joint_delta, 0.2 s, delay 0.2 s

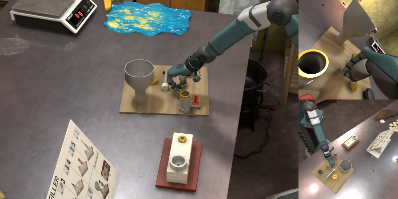R joints 49 45 97 1 -8, 481 -468 41, -5 -6 -100, 74 -68 0, 0, tips 15 44 122, 21 52 124, 4 50 123. Torso joints 604. Base. Camera 1096 990 1334, -24 -72 -65, -94 33 -1

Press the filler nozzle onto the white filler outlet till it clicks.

R500490500510500500t500498502i500499501m500500502 B500500500
